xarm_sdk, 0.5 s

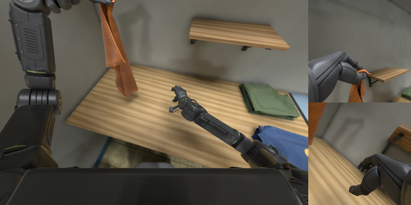R 521 -117 151, 50 18 -85, 86 1 51, 49, tips 12 8 104, 18 71 105, 3 70 105, -10 71 102, -23 72 92. L 587 146 560, 11 -86 -50, -68 30 -67, 0, tips 16 -33 104, 19 -43 106, 2 -40 106, -11 -39 102, -23 -40 92. Base. Head 0 55. Camera 126 0 642, 57 0 -82, 0 -100 0
right.set_servo_cartesian([521.3, -116.9, 151.0, 149.2, -8.7, 96.0])
right.set_gripper_position(520)
right.move_thumb(12.4, 8.5, 104.3)
right.move_index(18.0, 70.5, 105.4)
right.move_middle(3.4, 70.3, 105.4)
right.move_ring(-10.5, 70.9, 102.2)
right.move_little(-23.3, 72.3, 91.9)
left.set_servo_cartesian([587.2, 146.4, 559.6, -126.7, -33.6, -150.6])
left.set_gripper_position(0)
left.move_thumb(15.7, -32.6, 104.4)
left.move_index(18.7, -43.1, 105.9)
left.move_middle(1.7, -39.7, 106.3)
left.move_ring(-11.0, -38.6, 102.4)
left.move_little(-23.2, -39.7, 91.8)
base.move(0.0, 0.0, 0.0)
head.move(0.1, 55.1)

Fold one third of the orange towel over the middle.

right.set_servo_cartesian([505.4, -113.4, 181.0, 148.6, -27.4, 90.2])
right.set_gripper_position(525)
right.move_thumb(12.5, 8.1, 104.2)
right.move_index(17.9, 70.8, 105.4)
right.move_middle(3.4, 70.6, 105.5)
right.move_ring(-10.4, 71.2, 102.3)
right.move_little(-23.2, 72.6, 91.9)
left.set_servo_cartesian([583.1, 110.9, 556.9, -126.0, -33.5, -143.4])
left.move_thumb(16.9, -62.0, 88.7)
left.move_index(15.8, -25.1, 97.4)
left.move_middle(4.6, -30.7, 100.9)
left.move_ring(-11.0, -38.5, 102.3)
left.move_little(-23.1, -39.7, 91.8)
base.move(0.0, -0.1, 0.0)
